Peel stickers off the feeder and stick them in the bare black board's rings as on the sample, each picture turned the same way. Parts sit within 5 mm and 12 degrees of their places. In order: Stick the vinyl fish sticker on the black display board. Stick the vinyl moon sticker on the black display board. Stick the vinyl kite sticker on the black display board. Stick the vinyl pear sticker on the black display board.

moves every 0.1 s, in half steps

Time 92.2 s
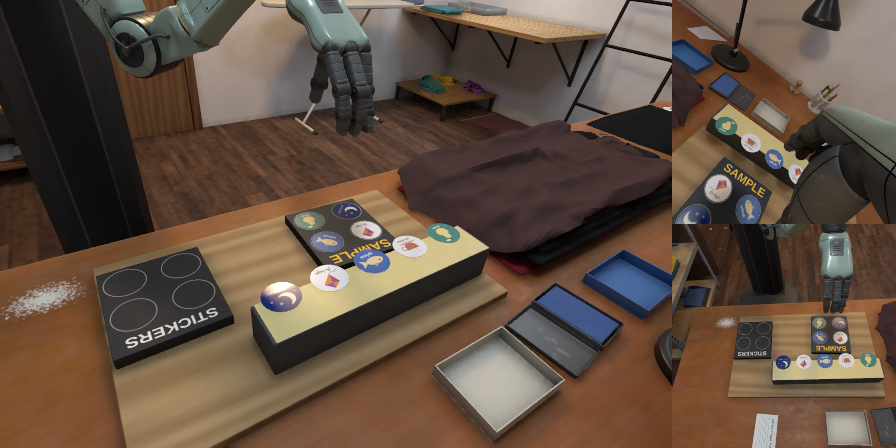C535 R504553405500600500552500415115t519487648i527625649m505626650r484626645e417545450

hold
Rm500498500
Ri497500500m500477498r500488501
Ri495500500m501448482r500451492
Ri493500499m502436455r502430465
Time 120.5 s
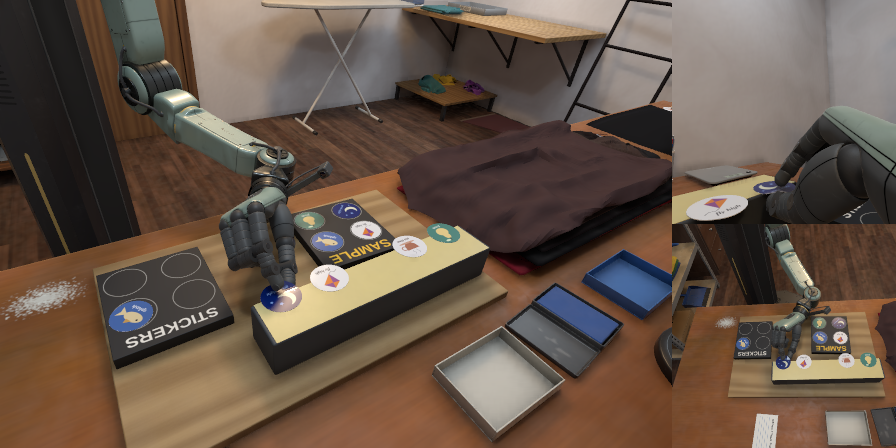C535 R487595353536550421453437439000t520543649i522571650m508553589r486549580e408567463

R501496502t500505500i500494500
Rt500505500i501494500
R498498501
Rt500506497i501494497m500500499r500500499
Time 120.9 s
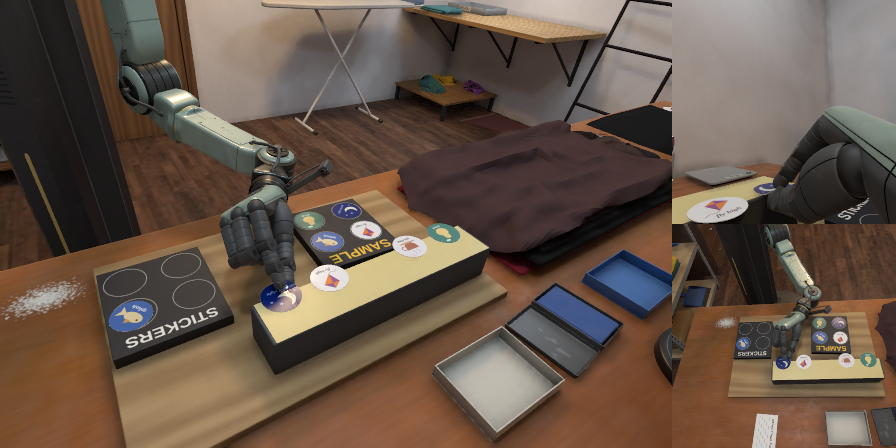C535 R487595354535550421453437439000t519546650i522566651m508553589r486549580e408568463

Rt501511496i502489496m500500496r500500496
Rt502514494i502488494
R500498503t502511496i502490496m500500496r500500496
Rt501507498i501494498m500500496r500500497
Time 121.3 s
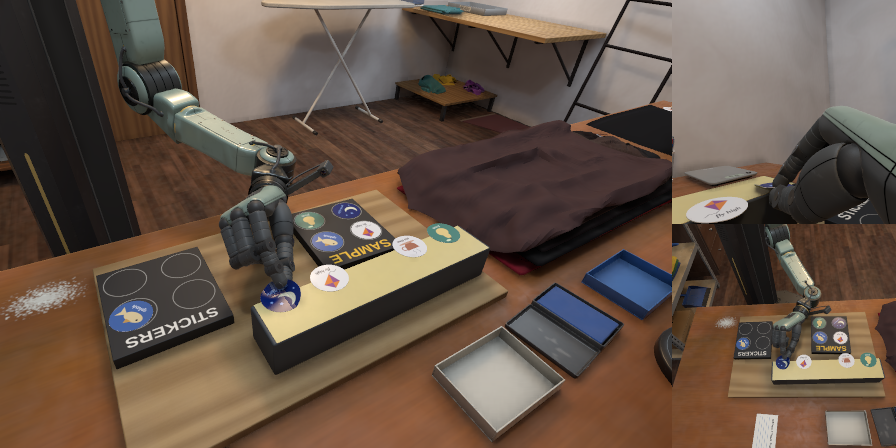C535 R487595353535550421453437439000t519549648i522564650m508553585r486549575e408568463

Rt501507498i501492498m500500496r500500497
Rt501509497i501490496m500500496r500501497
R499496498502500499500m500500496r500501497
R496492495502500496500r500501497
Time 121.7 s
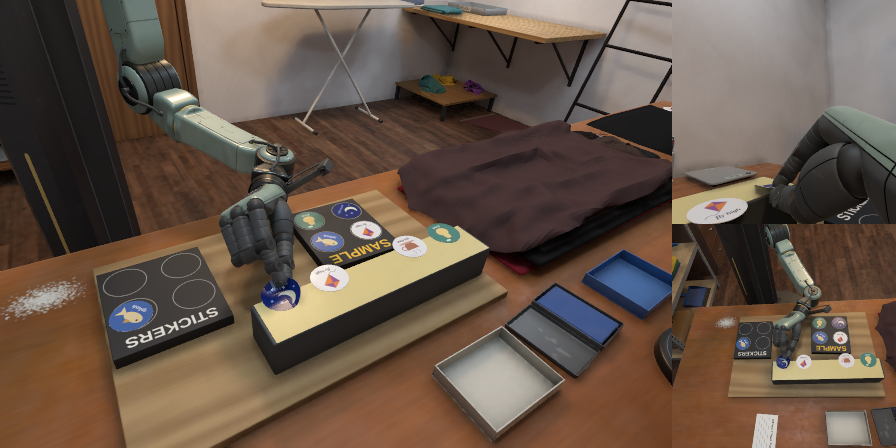C535 R487594354536550421453437438000t520550648i522564649m508553580r486550571e408568463

R495480497505500491500i502490497m500500497r500501497
R494468499509500488500m500501497r500501497
R487456506506492498500t501505499i501494499r500501498
R477450513503484510500t501504499i500496498
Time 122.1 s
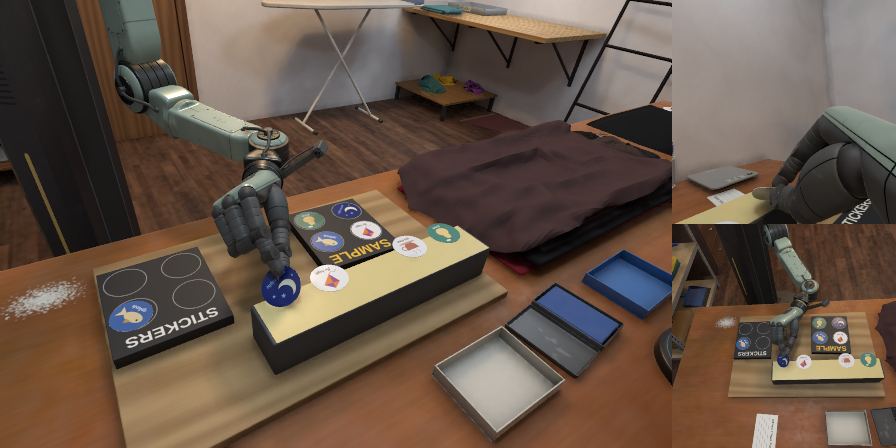C535 R486588354540552425451442434000t520549648i523564650m508554576r486551568e404568466

R470462516504478518500t501506498i500494498
R467478516502472522500t501505498i500496498m500500501r500500501
R466486514500470523500t502506498i501494498
R467488513500472520500
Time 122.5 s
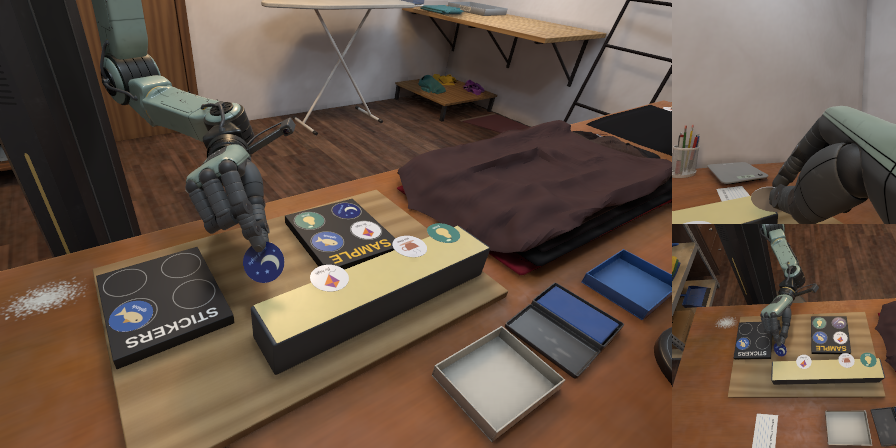C535 R479582358545561435475438425000t520549648i522564650m508554577r486551568e393567475

R471490512498478517500t501507498i501492498m500500499r500500499
R477492510498482514500t502508497i502491497
R482496509499484511500t502508498i502492497
R483496508499486511500t502509497i501492497
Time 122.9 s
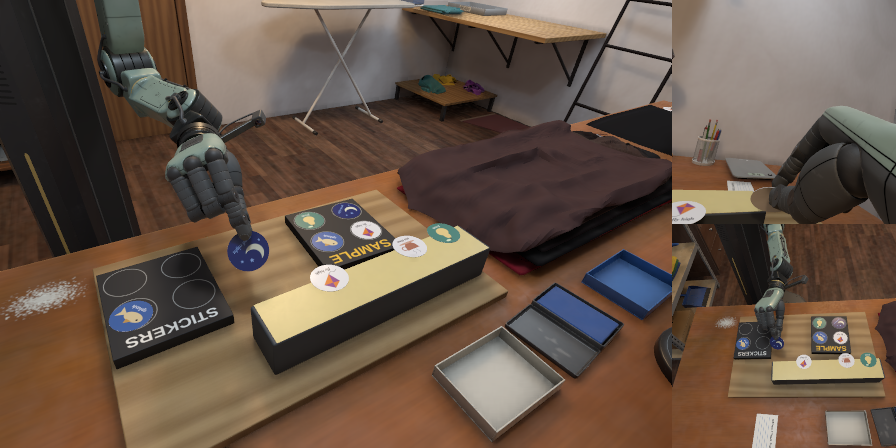C535 R474580361548565441494436423000t520549648i523563650m508554576r486551568e390566483

R485496507499488511500t501508498i500493498r500501500
R487498506497488510500t501504499i500496499
R487500506498488507500m500500501r500500501
R487500506499490508500
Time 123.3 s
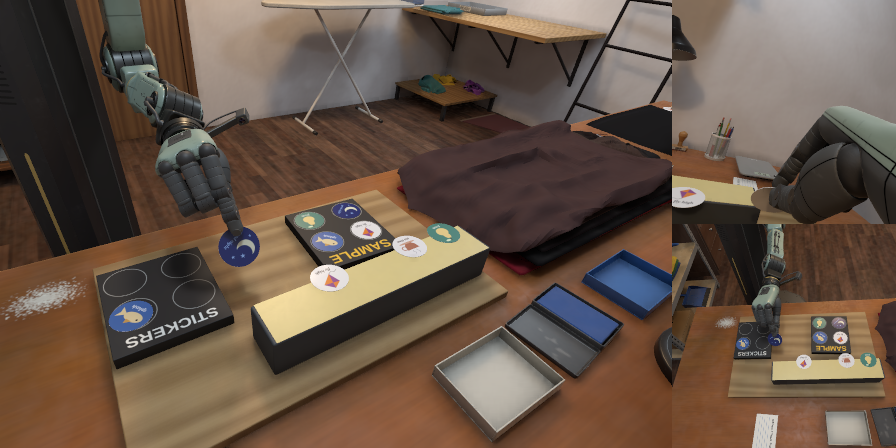C535 R470580362548568445506435424000t520549648i522564650m508554576r486552568e390565487

R487498506499490508500
R489498506499490508500
R488500507497490510500
R488500507496488508500
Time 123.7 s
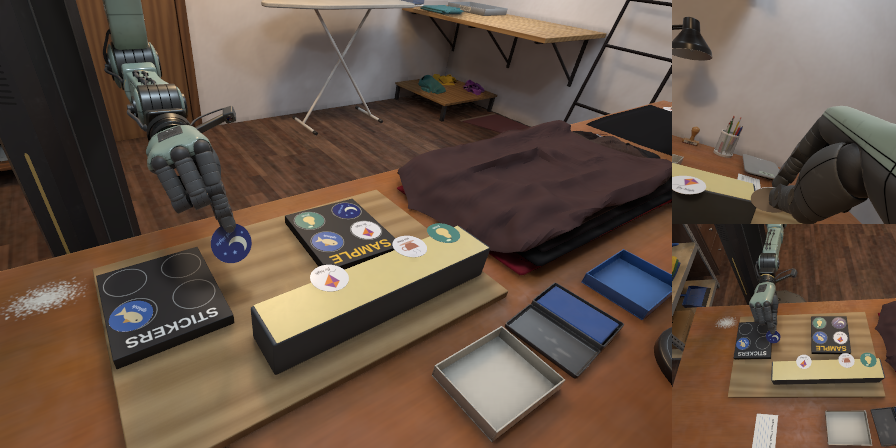C535 R467580364548571448516435426000t520549648i522564650m508554577r486551568e390564489

R487500506496488508500
R487500506497488510500
R488500507497488510500
R485502510497486510500
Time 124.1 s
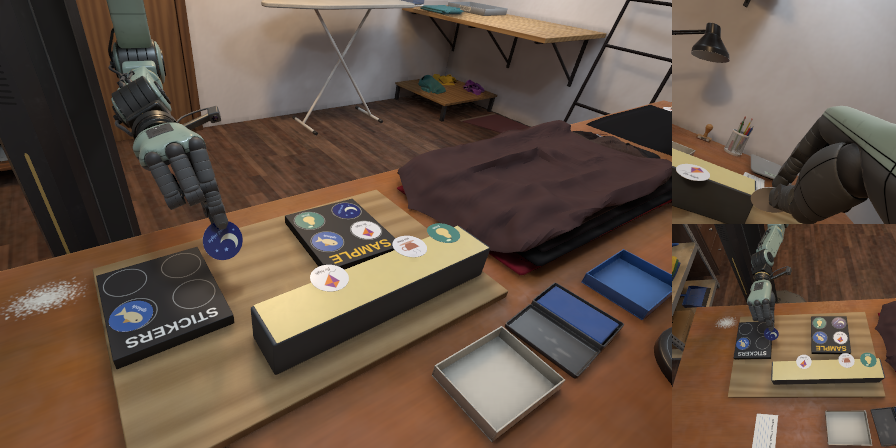C535 R464580365547573450527434430000t520549648i522564650m508554577r486551568e392564492

R480502510496484511500
R480502510493482513500
R477504513492478516500t502505498i501495498m500500501r500500501
R470508516492474519500t502507498i501493497
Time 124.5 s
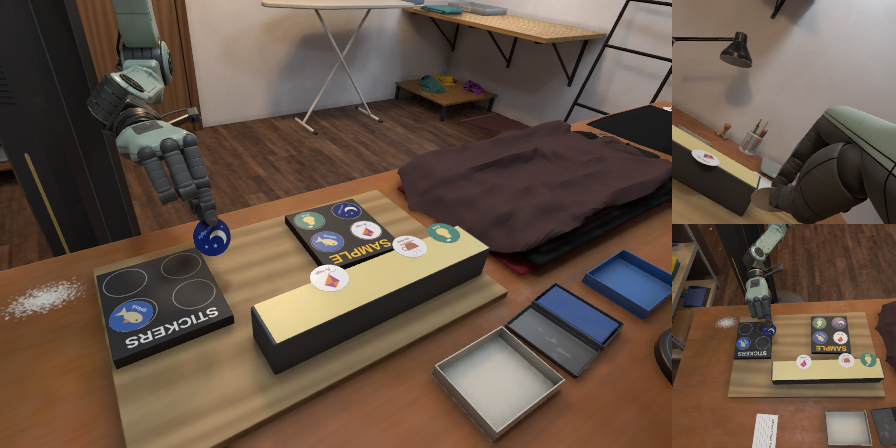C535 R460581368547575454543435438000t520549648i522564650m508554577r486551569e396564494

R466510519488472520500t502509497i501492497m500500499r500500499
R466512519486472521500t502510497i501490497
R466516519486472521500t502511496i502489496
R465520520485470520500t502512496i502488495
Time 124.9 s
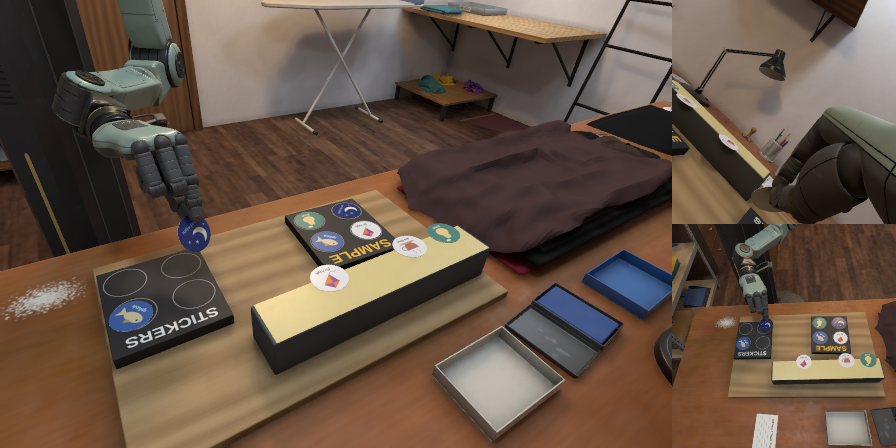C535 R452583372544577455565437456000t520549648i522564650m508554576r486551568e402564493

R471534515488476514500
R483552508495486509500
R492544503t503511496i502489496m500500499
R497518502500498503500t502506498i501493498
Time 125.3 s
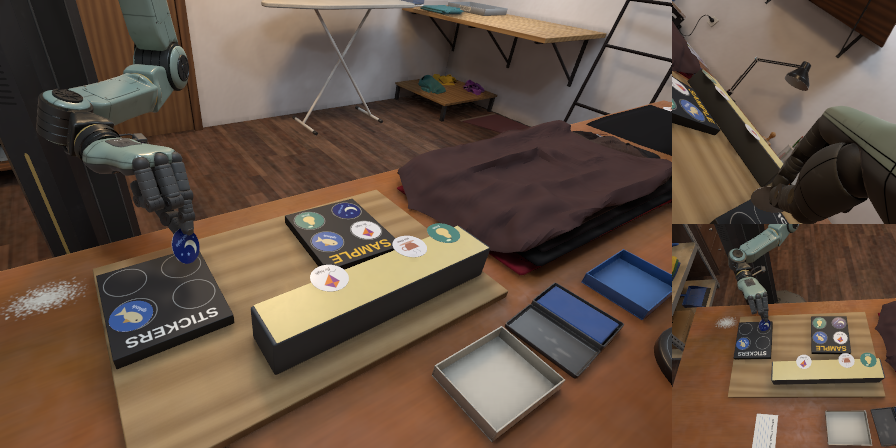C535 R448592375544578455573440469000t520550648i522564650m508554576r486551568e405565491

R498504501t502505498i501495498
Rt502504499i501496498m500500501
Rr500500501
Rm500500502
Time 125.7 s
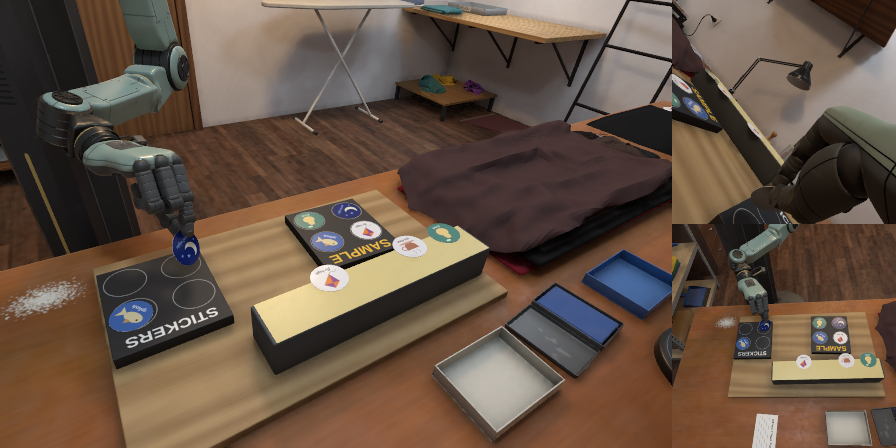C535 R447592375544578455574440469000t520549648i523565650m508554576r486551568e405565491

R500504500501500502500
R499514498503498513500
R498522497503496523500
R497516500506498531500
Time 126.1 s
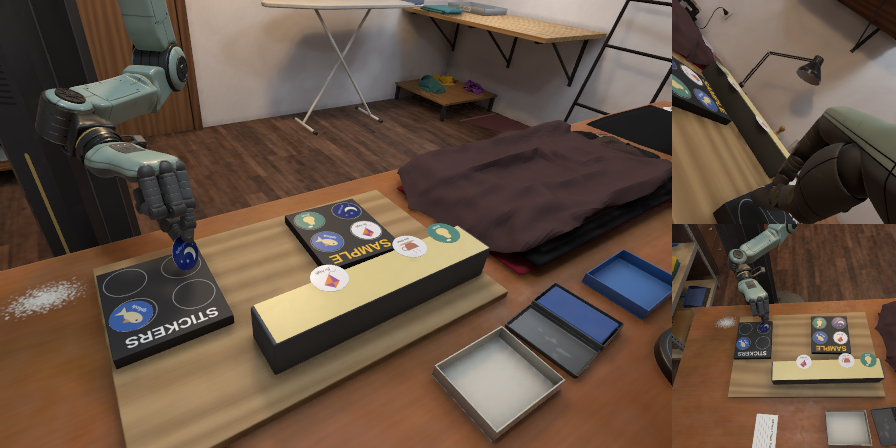C535 R447595375537582457580448470000t520550648i523565650m508554578r486551569e404565490

R496510501510500535500i500494499
R498508501509500537500t502506498i501493498m500500499
R500508500509500537500t501505498i500494498
R502510499509500537500i501495498
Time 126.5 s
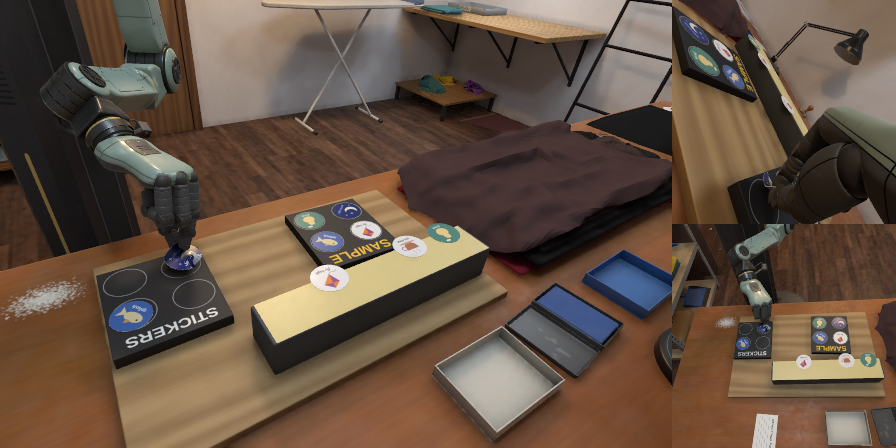C535 R445598375513592463591474467000t520548648i522564650m508554577r486551569e401566486

R502514499507500535500t502507498i501494498
R503518500508500532500t502506499i501496499
R503518500505500526500
R502514499503500513500t501505498
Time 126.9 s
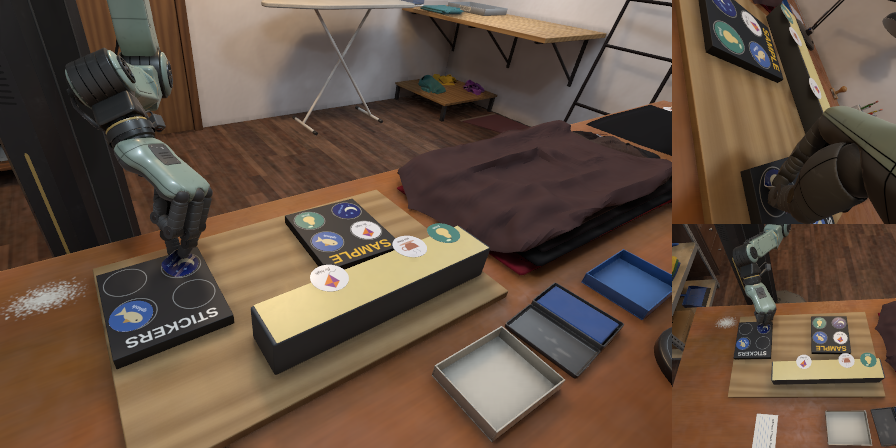C535 R445602375490594468594499466000t521549649i523564650m508554577r486551569e399567480

R500508500
R498506501t501506498i501494498
R498508501t500505499i500496499
Rt500501500i500499500
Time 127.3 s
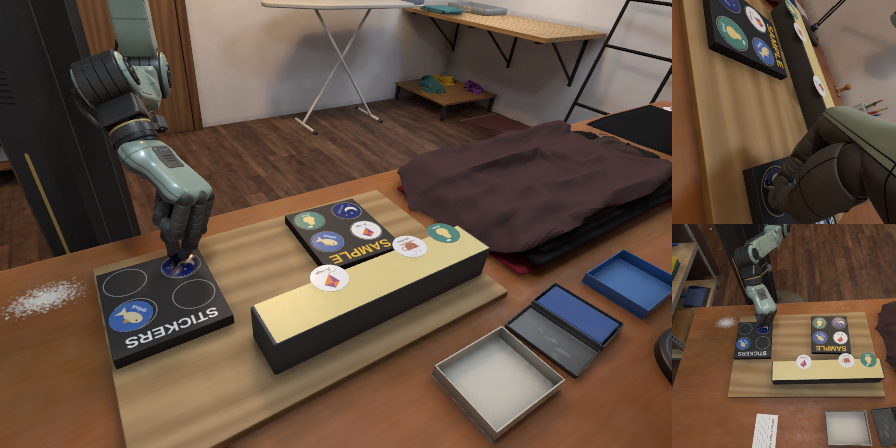C535 R445602375489594468594500466000t521548649i522564650m508554577r486551569e399567480

Rt500499500i500501500
hold
Rt500499500i500502500
Ri500503500
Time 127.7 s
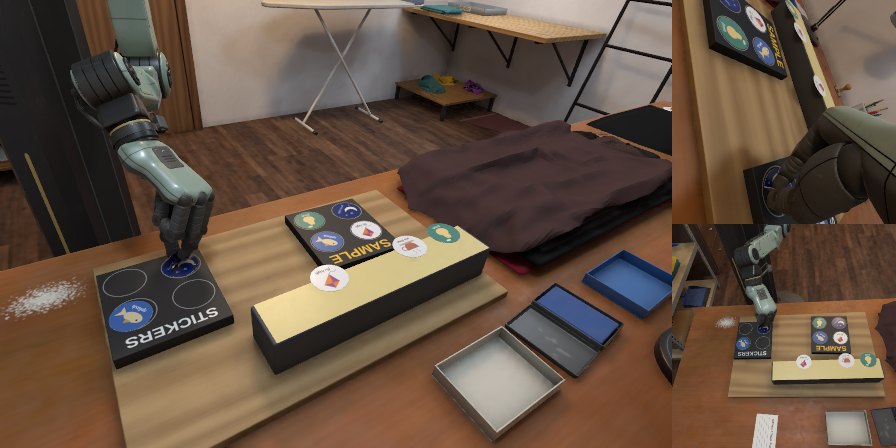C535 R445602375489594468594500466000t521546649i522564650m508554577r486551569e399567480

Rt500497499i500506500
Rt500492499i499511500m500500502r500498504
Rt499487499i498516500m500497505r500499506
Rt498486500i497518502m500499509r500499506
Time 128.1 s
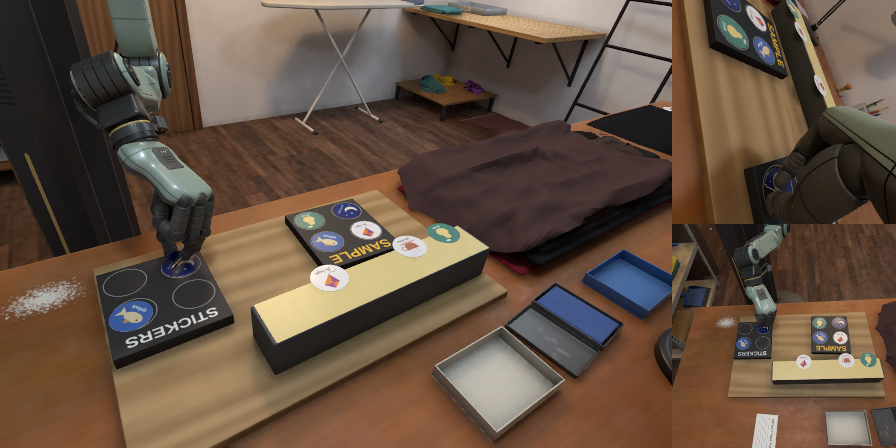C535 R445603375489594468594500466003t521540648i522570648m508553579r486550572e399567480

Rt498489500i497516502m500500504r500499506
Ri498513501m500501508r500498506
Rt499498501i500501501r500499504
Rt500500501i500498501
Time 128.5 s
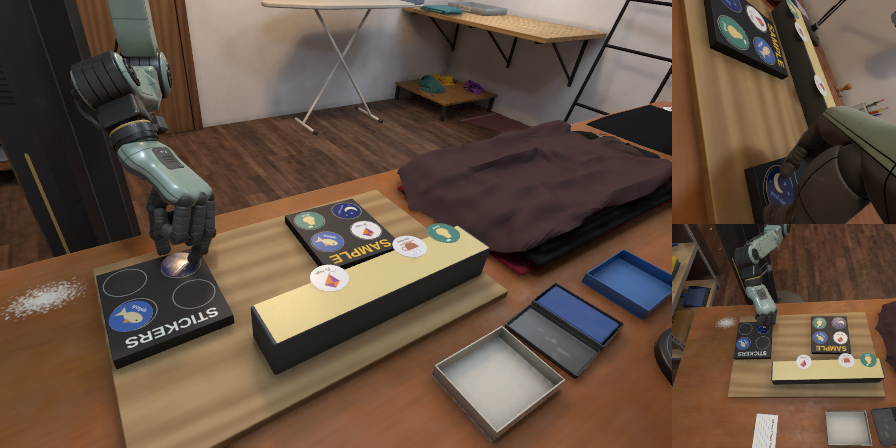C535 R445603375489594468594500466019t519530648i520584649m508552588r487548579e399567480

Rt500500501i500497501
Ri501495500
Rt501506499i501494499m500500499r500500499
Rt501512497i501489497m500500496r500500497
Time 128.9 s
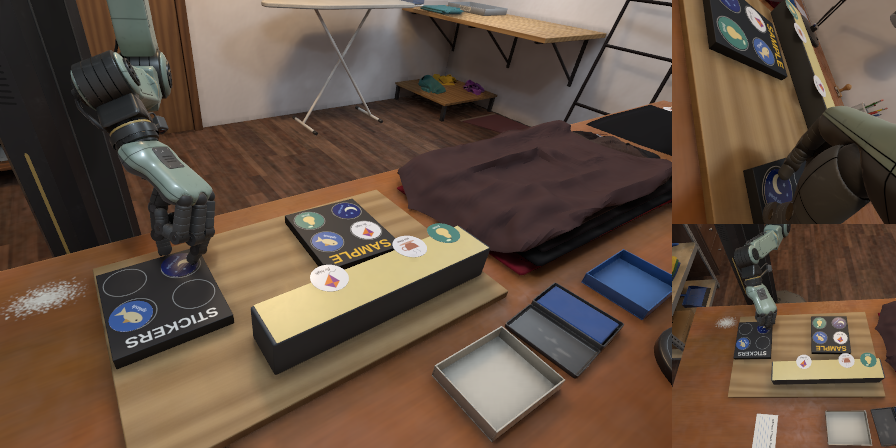C535 R445603375489594468594499466014t519533648i520580650m508553589r486548579e399567480

Rt501516496i502485496r500500496
Rm500500496r500500496
Rm500500496r500500497
Rt499489503i498509503m499500500r500500499
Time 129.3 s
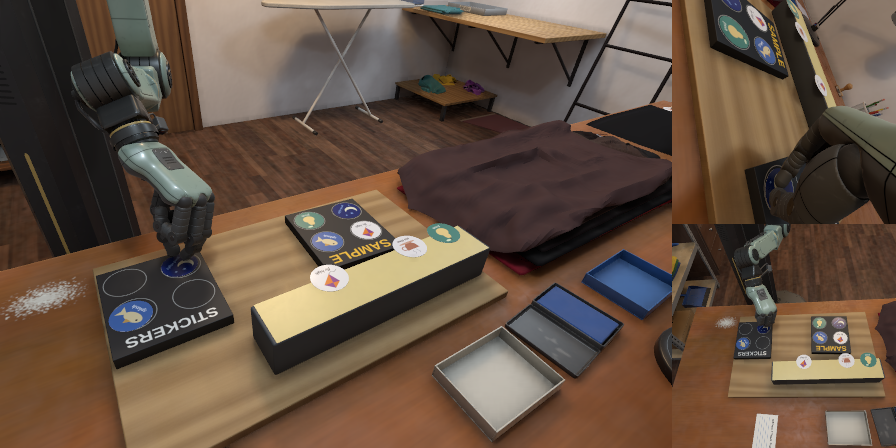C535 R445603375489594468594500466000t520547645i522568647m508553584r486548574e399567480

Ri498512504m499500503r500500505
R497502500i498514504m500501504
R496504501i498512503m500500503
R493504501i498511502m500500502
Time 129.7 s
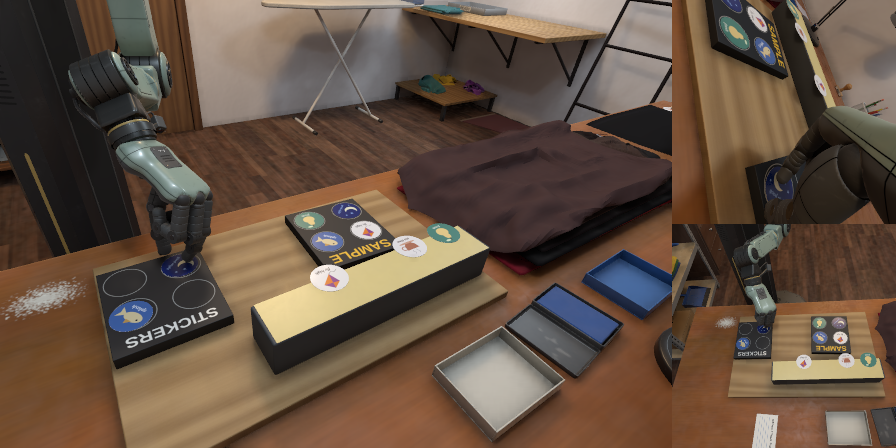C535 R444602375489594468594500466011t519535648i521576650m508553588r486548580e399567480

R493504501m500500502
R492506499i499509501
R492506499m500500501
R492506499i499505501
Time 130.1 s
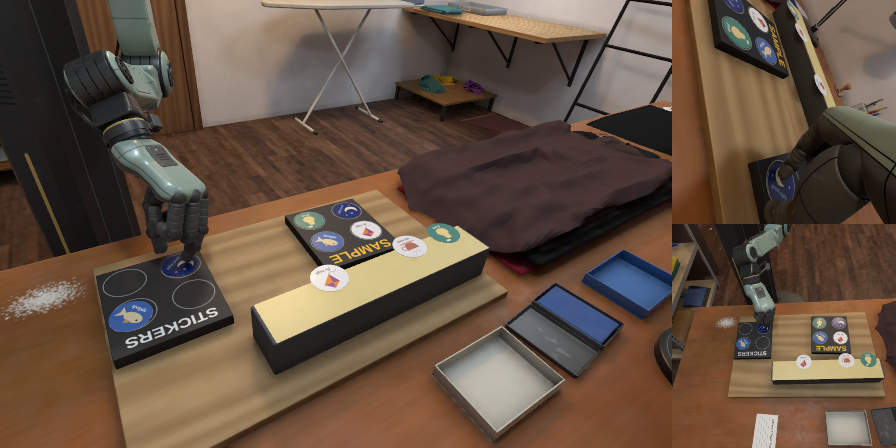C535 R442602376489594468594499466015t519534648i520582651m508553590r486548580e399567481

hold
Ri499501500
R498506497i499500500
Ri500499500
Ri500498500
R498502497i500497499
R498492497i500496499
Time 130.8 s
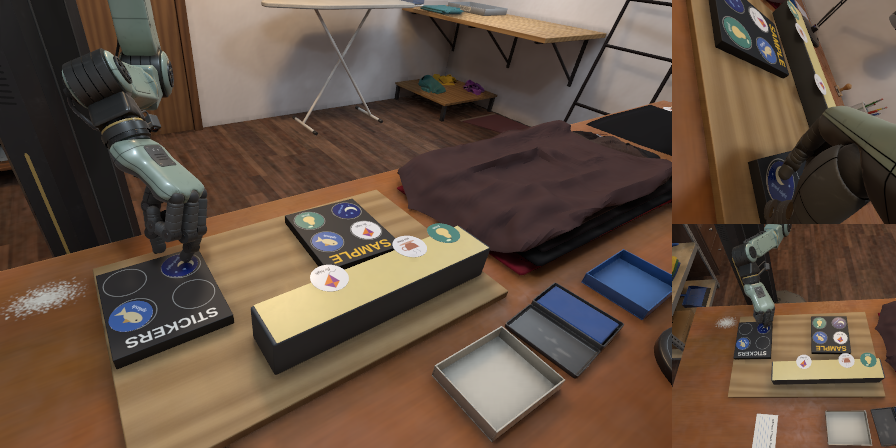C535 R442602376489594468594500466014t519534648i520581651m508553590r486548580e399567481

R496484501500502503500i500496499
R488486507501500507500i500497500
R483496511503500510500
R491506507503500510500i500499500
